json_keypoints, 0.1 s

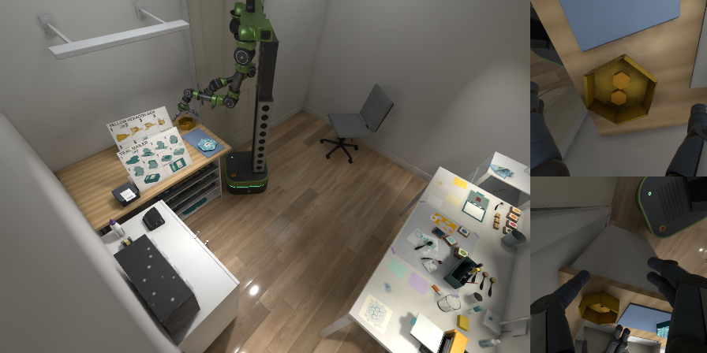R 368 -104 961, 14 10 -98, -88 46 -8, 80, tips 0 -50 145, 12 48 147, -12 48 146. L 545 71 950, -5 -1 -100, 95 30 -5, 126, tips 0 102 127, 12 -102 129, -12 -102 129. Base. Camera 256 1865 2278, -17 -63 -76, -99 14 10
{"right": {"points": [350.7, -115.7, 1079.5, 412.3, -127.4, 965.5, 323.8, -81.1, 957.1], "thumb": [0.0, -49.6, 145.2], "index": [11.5, 47.6, 146.6], "middle": [-11.5, 47.7, 146.5]}, "left": {"points": [550.9, 72.1, 1069.6, 614.8, 92.7, 946.2, 475.7, 48.5, 953.3], "thumb": [0.0, 102.5, 127.3], "index": [11.5, -101.7, 129.2], "middle": [-11.5, -101.6, 129.2]}, "base": [0.0, 0.0, 0.000]}

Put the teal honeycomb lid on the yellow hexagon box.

{"right": {"points": [350.7, -115.8, 1079.5, 412.4, -127.5, 965.6, 323.8, -81.2, 957.0], "thumb": [0.0, -49.7, 145.2], "index": [11.5, 47.5, 146.7], "middle": [-11.5, 47.6, 146.5]}, "left": {"points": [538.6, 90.7, 1069.9, 601.5, 113.7, 946.5, 464.1, 64.5, 953.7], "thumb": [0.0, 90.1, 136.6], "index": [11.5, -88.8, 137.3], "middle": [-11.5, -88.5, 137.3]}, "base": [0.1, -0.2, 0.000]}
